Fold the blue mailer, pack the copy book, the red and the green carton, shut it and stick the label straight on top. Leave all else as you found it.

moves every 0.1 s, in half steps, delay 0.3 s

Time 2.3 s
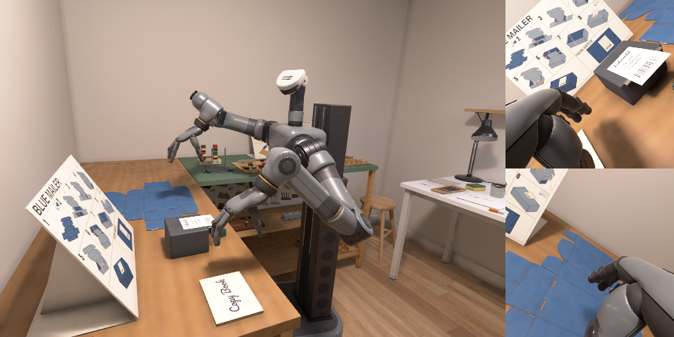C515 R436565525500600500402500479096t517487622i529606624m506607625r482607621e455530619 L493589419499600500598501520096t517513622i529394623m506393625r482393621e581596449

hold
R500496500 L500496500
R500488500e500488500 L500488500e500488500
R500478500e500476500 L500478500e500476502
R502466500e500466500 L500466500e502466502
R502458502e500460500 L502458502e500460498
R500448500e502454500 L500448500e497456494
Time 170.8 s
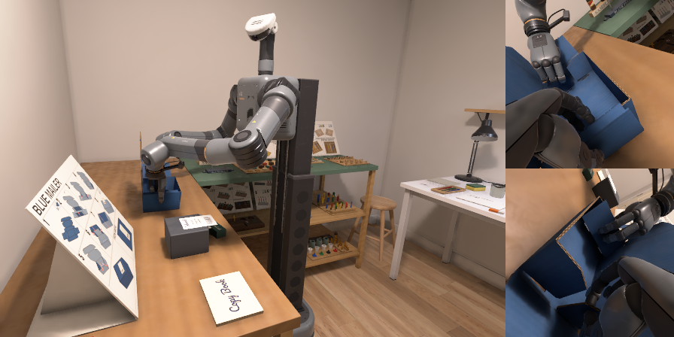C515 R388602556460590484529496404000t518536608i524550608m506545564r486543556e462555646 L414600508500600500533500406039t517468624i527413625m506412625r487460566e497537444

Lt501486494i499508500m500508499r500499498
Lt502477489i499514499m500513498r500500497
Lt503474489i499514499m500512498r500500497
Lt503474489i499511499m500510498r500500497
Lt503474489m500507499
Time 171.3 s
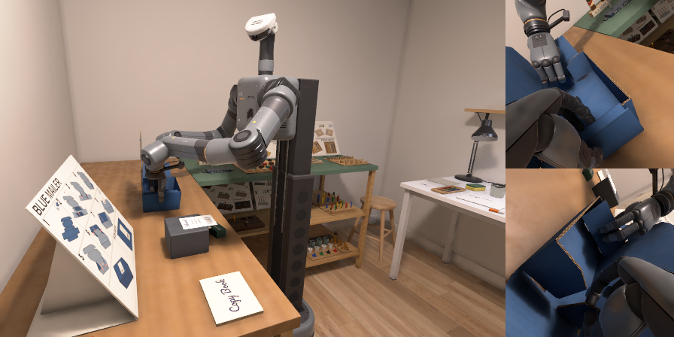C515 R388602556460590484529496404000t518536608i524550608m506545564r486543556e462555646 L414600508500600500533500406034t517465623i527415625m506414624r487460565e497537444

Lt503475489i500506499m500506499r500500497
Lt503475489i500506499r500499498
Lt502484494i500503500m500502500r500500499
L496500503t500498499i500499500m500499500r500501501
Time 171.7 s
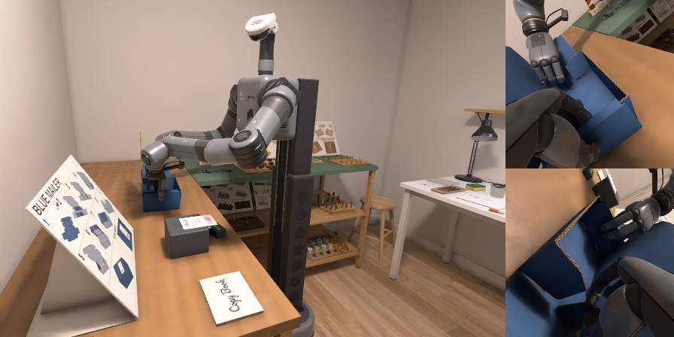C515 R388602556460590485529496404000t518536608i524550608m506545564r486543556e462555646 L414600507500600500533500406015t517459622i526427624m506427622r487458562e497536444

Rt504517491i499485488 L496498503t500503500i500497500m500497500r500501501
L496498503t500503500i500496500m500496500
L498498500t500503500i500497500m500497500
L500496498t500502499i500497500m500497500
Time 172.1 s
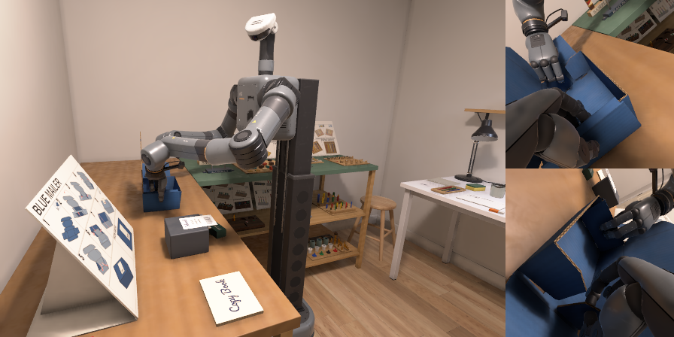C515 R388602556460590485529497404000t518536608i524550608m506545564r486543556e462555646 L414600507500600500533500406011t517457622i526429624m506430622r487457561e497536444

L500496498t500511500i501493500m500492501r500501502
Lt500527501i501486501m500484502r500502503
L500498498t500529502i502482500m500478502r500502504
L500496498t500524501i502479499r500501503
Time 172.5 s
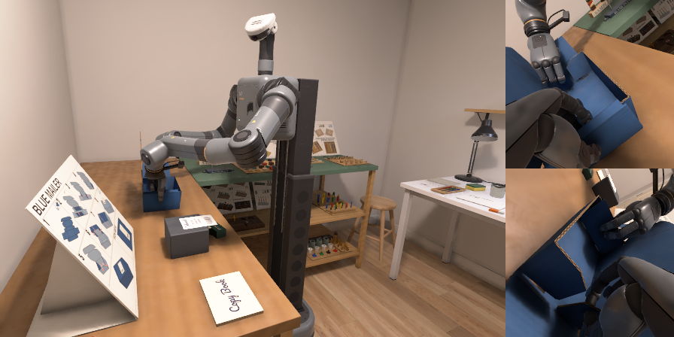C515 R388602556460590485529496404000t518536608i524550608m506545564r486543556e462555646 L414599508500600500533500406021t517462622i526424624m506425622r487458561e497536443

Lt500513500i502483498m500493500
L500498500i501488498m500501500r500500501
L502498498t500503500i500504501
L502496498i499511502
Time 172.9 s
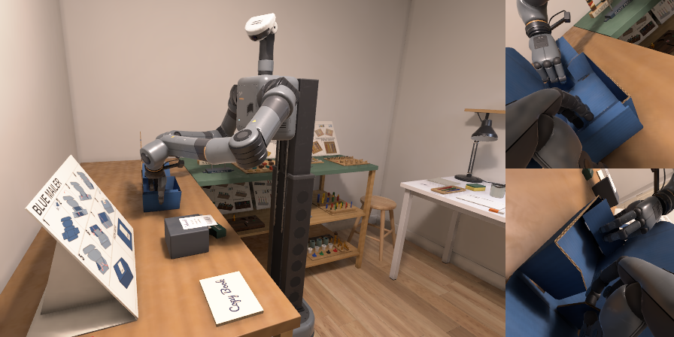C515 R388602556460590485529496404000t518536608i524550608m506545564r486543556e462555646 L414598507500600500533500406069t517490624i528404624m506404625r487460565e497536443

Lm500502500
Li499508500
Li499506500
Li499506500
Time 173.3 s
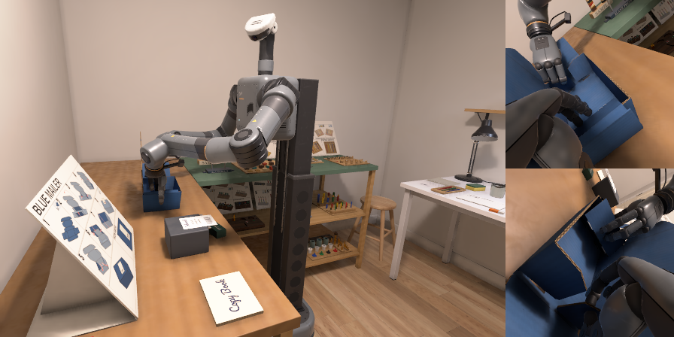C515 R388602556460590485529496404000t518536608i524550608m506545564r486543556e462555646 L414598507500600500533500406078t517496624i528400624m506403625r487460566e497536443

hold
Li500505500m500499500
Lm500501500
L499500496t500506500i500498501m500495500
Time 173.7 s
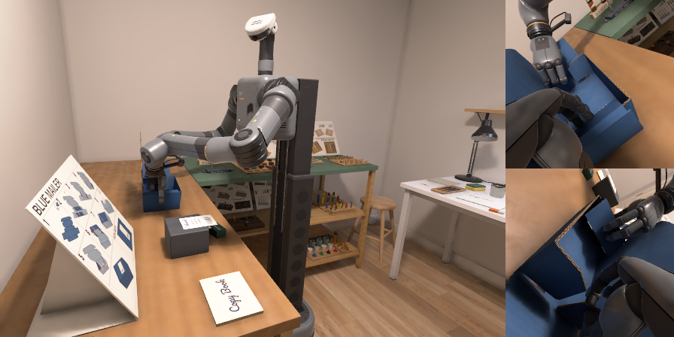C515 R388602556460590485529496404000t518536608i524550608m506545564r486543556e462555646 L414597507500600501533500406074t517497624i528407624m506405625r487460566e497536443

L503500490t500508500i500495501m500494500
L506500483i501494501m500496500
L507502481i500496500m500501500
L505504481i500498500
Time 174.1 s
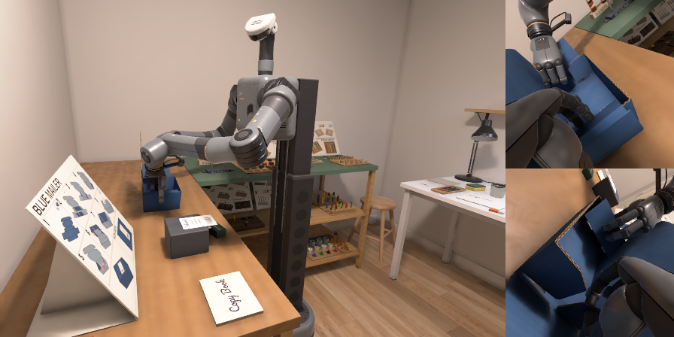C515 R388602556460590485529496404000t518536608i524550608m506545564r486543556e462555646 L414597507500600501533500406075t517498624i528408624m506404625r487460566e497536443

L504508483m500503500
L504512487i500502501
L503516492m500504500
L501516494i500504501m500505500
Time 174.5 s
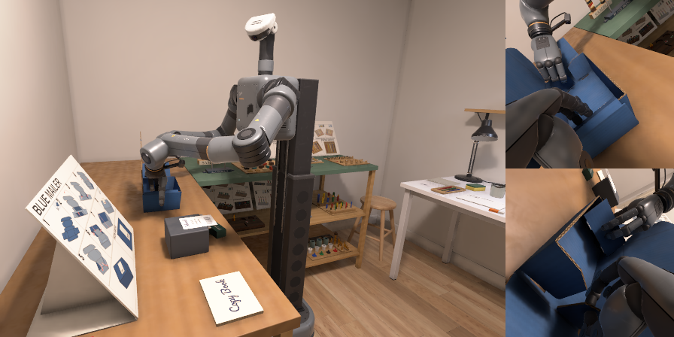C515 R388602556460590484529496404000t518536608i524550608m506545564r486543556e462555646 L415597504500600501533501406089t517505624i529399624m506399625r487460566e500535441

L500520498m500506500
L498522500i500504500r500500501
L499522504i500504500
L497520508m500504501
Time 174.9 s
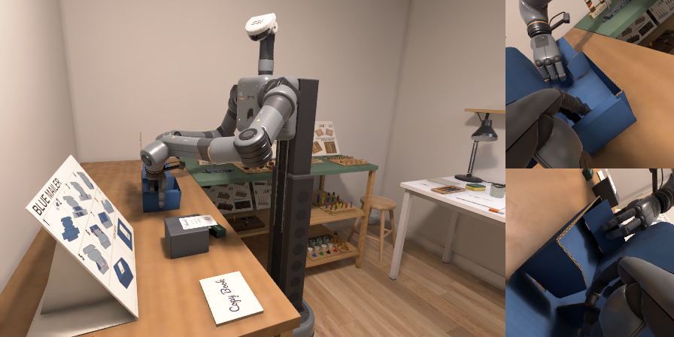C515 R388602556460590484529496404000t517536607i524550608m506545564r486543556e462555646 L415598503499600501533501406089t517505624i529399625m506399624r487460566e500535441

L496518511i500501500m500502501
L496516513i500499500m500498500
L496516513r500500502
L496516515
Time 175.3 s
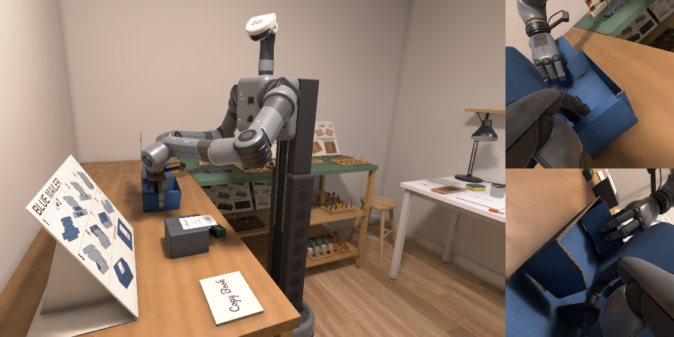C515 R388602556460590484529496404000t517536608i524550608m506545564r486543556e462555646 L415600504498600501533501406084t517505624i528403625m506404624r487460566e500536442

L496516515m500499500
L496514515r500499503
L496514515
L496514513
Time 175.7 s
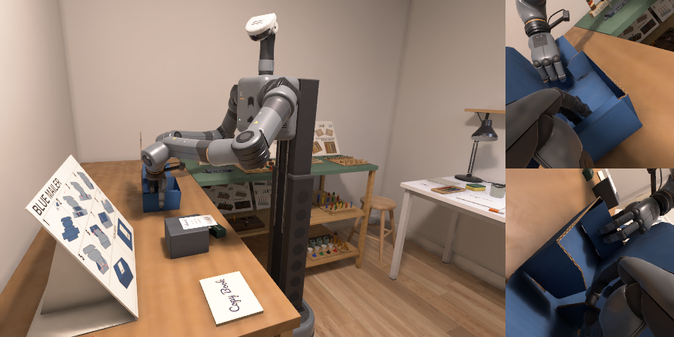C515 R388602556460590484529496404000t518536608i524550608m506545564r486543556e462555646 L414600507498600501533501406086t517505624i528402625m506403625r487460565e498537443

Lr500499504
hold
Lr500499505
L500512502
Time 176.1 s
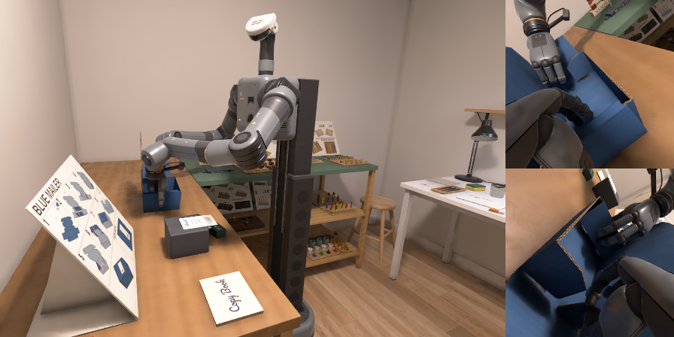C515 R388602556460590484529496404000t517536608i524550608m506545564r486543556e462555646 L413600509498600501534501406086t517505624i528402625m506402625r487460565e497538445

Lt500496500i500503500m500504500r500499503
L502510500t500495500i500504500m500505500r500499502
L502506498i500504500m500505500
L503504495t500496500i500504500m500505500
L503502493t500496500i500504500m500505500
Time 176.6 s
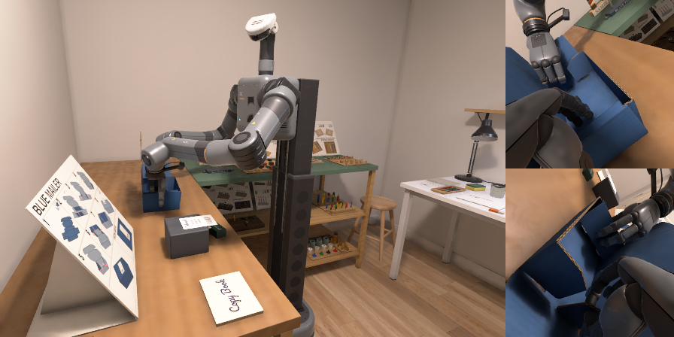C515 R388602556460590484529496404000t517536608i524550608m506545564r486543556e462555646 L413600510498600500533501406082t517503624i528404625m506404625r487460565e496538445

L503500493t500496500i500504500m500505500
L503500495t500496500i500504500m500505500r500500501
Lt500496500i500504500m500500499
Lt500496500i500504500m500499500
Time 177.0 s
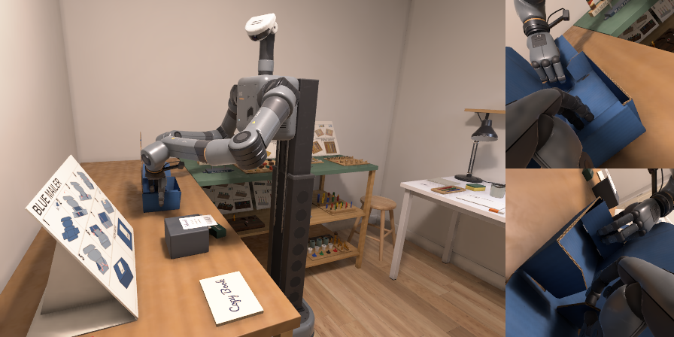C515 R388602556460590484529496404000t517536607i524550608m506545564r486543556e462555646 L413600508499600500533500406071t517497624i528409625m506410625r487460566e497537444

Lt500496500i500504500
L498502500t500496500i500499500
Lt500496500
Lt500496500
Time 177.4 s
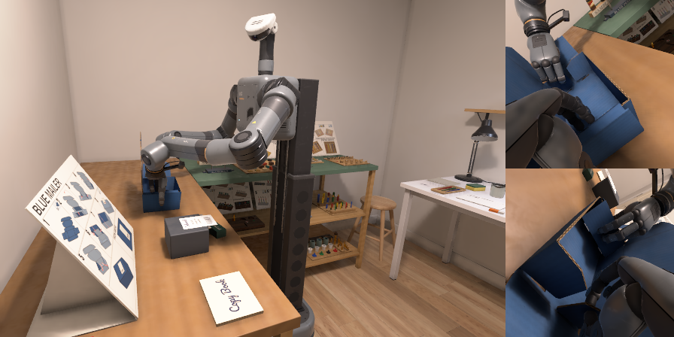C515 R388602556460590484529496404000t517536607i524550608m506545564r486543556e462555646 L414600508500600500533501406064t517493624i527413625m506411624r487460566e497537444

Lt500496500
Rt504517490i499485489 Lt500496500
hold
Lt500497500
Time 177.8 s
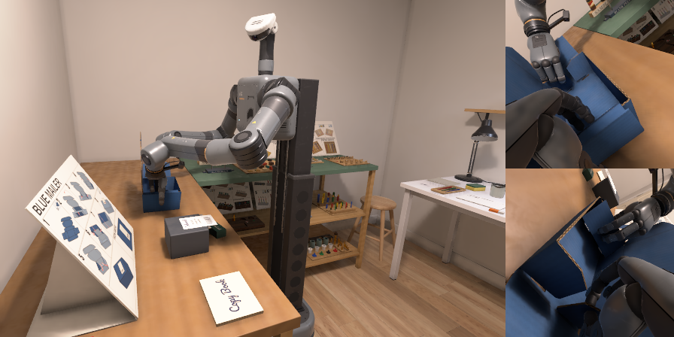C515 R388602556460590484529496404000t517536608i524550608m506545564r486543556e462555646 L414600508500600500533500406061t517488624i527412625m506411625r487460566e497537444

Lt500497500
hold
Lt499497500
hold
Lt500498500
Lt500498500
Lt500498500
Lt500498500
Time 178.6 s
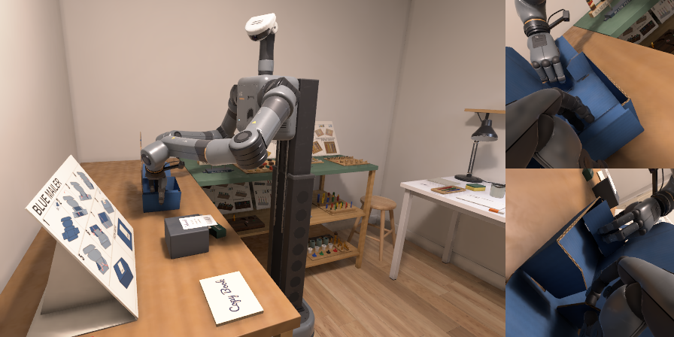C515 R388602556460590484529496404000t517536607i524550608m506545564r486543556e462555646 L414600508500600500533500406054t517482624i527412625m506411625r487460566e497537444

Lt500498500
Lt500498500
Lt500498500
Lt500498500
Lt500498500
Lt500498500
Lt500498500
Lt500498500
Lt500497500
hold
Lt500498500
Lt500497500
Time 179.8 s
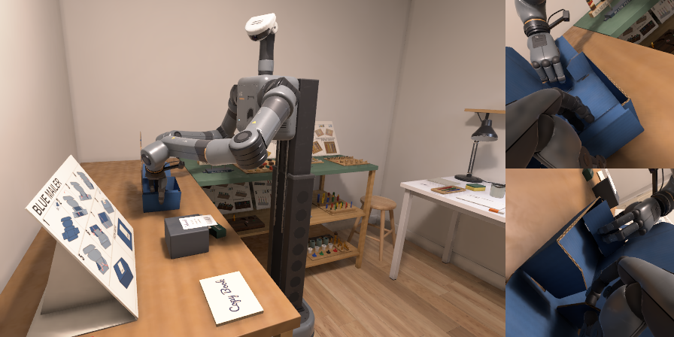C515 R388602556460590484529496404000t517536607i524550608m506545564r486543556e462555646 L414600508500600500533500406047t517475624i527412625m506411625r487460566e497537444

hold
hold
Lt500498500
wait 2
Lt500498500
Lt500498500
Lt500498500
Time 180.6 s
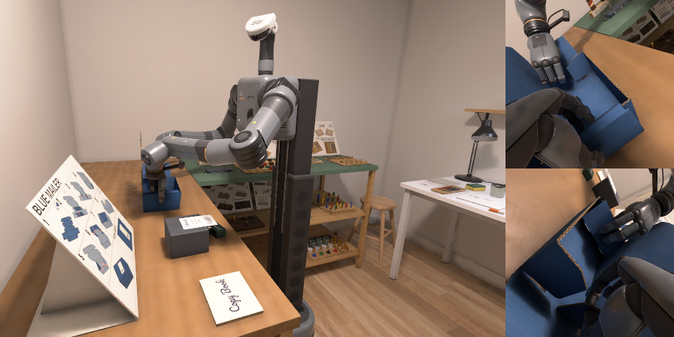C515 R388602556460590484529496404000t517536607i524550608m506545564r486543556e462555646 L414600508500600500533500406042t517470624i527412625m506411625r487460566e497537444

Lt500497500
hold
Lt500497500
Lt500495498i500504500m500504500
Lt501488495i499507500m500508499r500500498
Lt500495498i500503500m500503500r500500499
L498500500t500501501i500497500m500496500r500500501
L498498500t500503501i501495500
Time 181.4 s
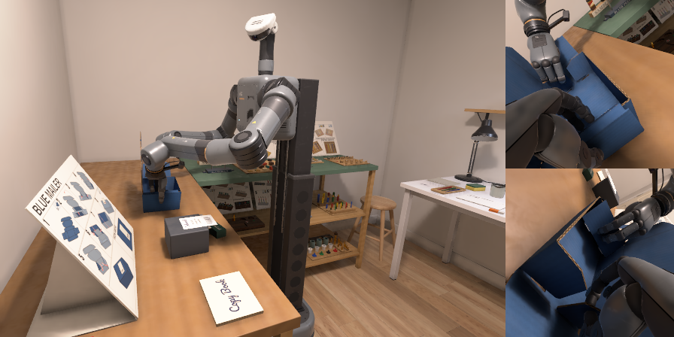C515 R388602556460590484529496404000t517536607i524550608m506545564r486543556e462555646 L414600508500600500533500406039t517467624i527412625m506412625r487460566e497537444

L500498498t500504501i500495500m500494500r500500501
L500498498t500504500i500496500m500496500
L500498498t500505500i500495500m500495500
L500498498t500515500i501489500m500491500
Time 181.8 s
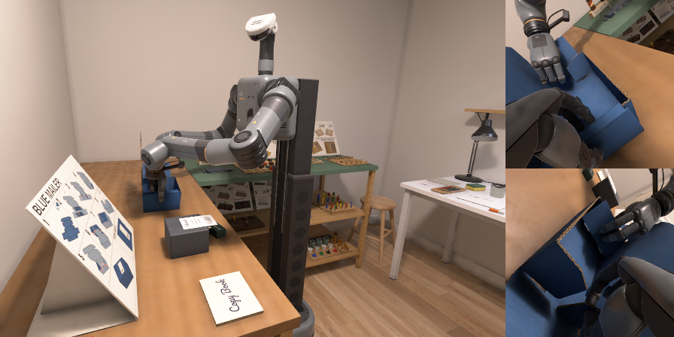C515 R388602556460590484529496404000t517536607i524550608m506545564r486543556e462555646 L414599508500600500533500406039t517467624i527412625m506412625r487460566e497537444

L500498498t500523500i501486499m500489500r500500501
L500498498t500522500i501491499
L500496498t500514499i500499500m500495500
Li500504501m500497500
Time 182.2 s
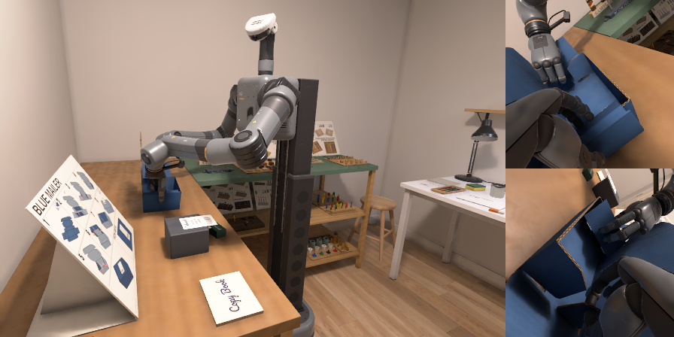C515 R388602556460590484529496404000t517536607i524550608m506545564r486543556e462555646 L414599508500600500533500406053t517474624i528404625m506405625r487459566e497537444

L498498500i499505501
L498498500m500501500
L500498498i500504500m500502500
L500498498m500504500
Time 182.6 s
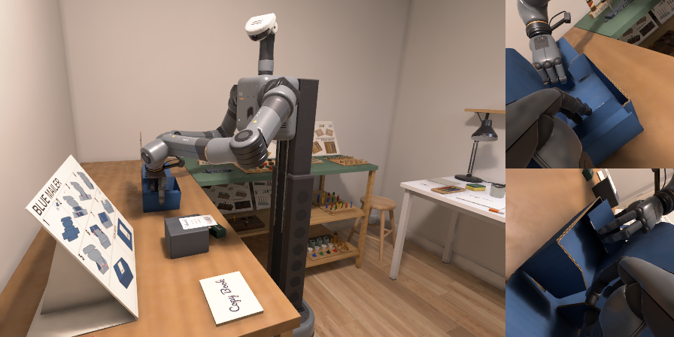C515 R388602556460590484529496404000t517536607i524550608m506545564r486543556e462555646 L414598507500600500533500406083t517496624i529397624m506396625r487459567e498536443

Li500503500m500504500
Lm500505500
Li500502500m500505500
Li500502500
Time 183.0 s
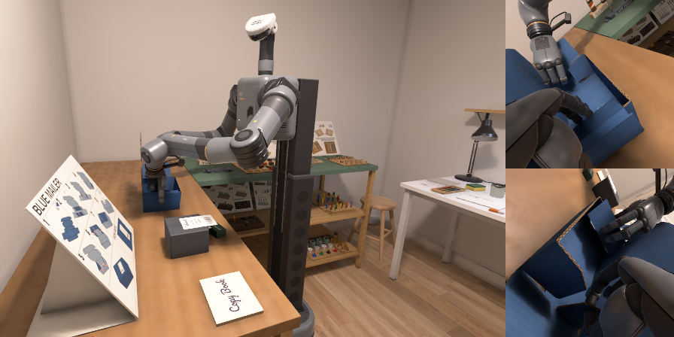C515 R388602556460590484529496404000t517536607i524550608m506545564r486543556e462555646 L414597507500600500533500406080t517496623i528401625m506397625r487459567e498536443

Lm500503500
Ri499486490
Lm500503500
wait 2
Li500500501
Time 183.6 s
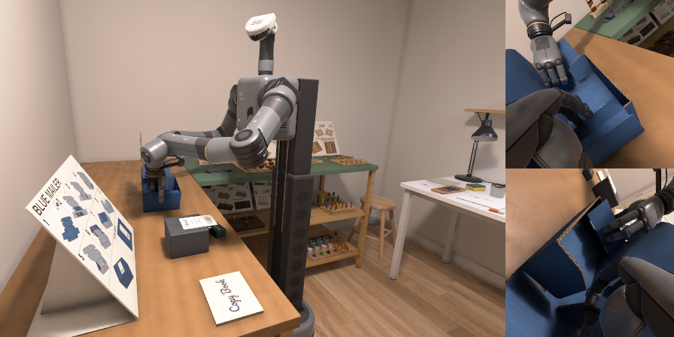C515 R388602556460590484529496404000t517536607i524550608m506545564r486543556e462555646 L414597507500600501533500406077t517496623i528402624m506403624r487459567e498536443

Lt500499500i500501500
L498498502491500495500t500494500i499508500m500501500
L497494507476500491500i500499500
L495492509466500489500t500494500i500498500
L494492511464500487500t500495500
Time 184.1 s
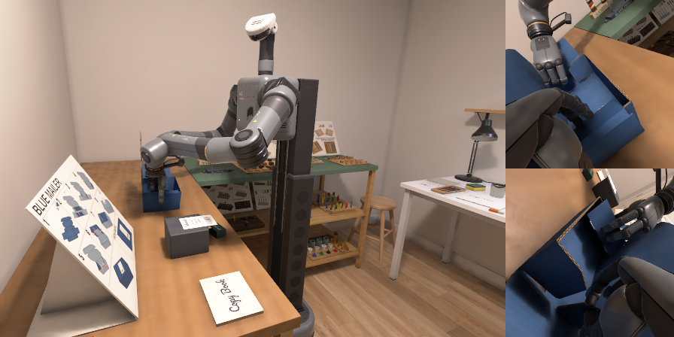C515 R388602556460590484529496404000t517536607i524550608m506545564r486543556e462555646 L414597507500600501533501406077t517496623i528402625m506404624r487459567e498536443

L494494511464500487500t500494500i499507500m500504500r500500499
L494494511464500487500t500494500m500505500r500500497e442478529
L495496507472500490500t500493500i499508501m500506501
L498498502t500493499i499507500m500507500r500500497
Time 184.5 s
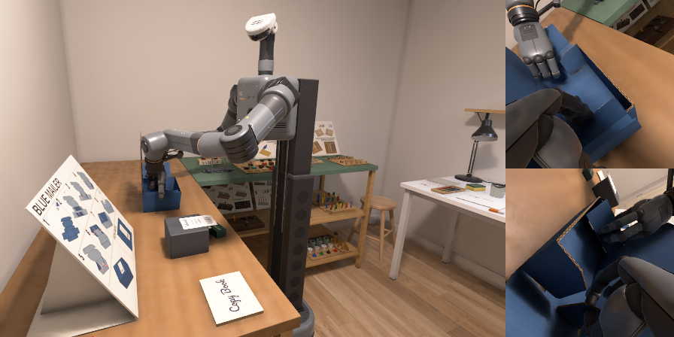C515 R388602556460590484529496404000t517536607i524550608m506545564r486543556e462555646 L414596508508598480532478408070t517490623i528402625m506404624r487459567e489533446

Lt500492499i500507500m500507500r500500498
Lt501493499i500507500m500508500r500500498
Lt501494500i499507500m500508500
Lt500495499i499508499m500509499r500499498
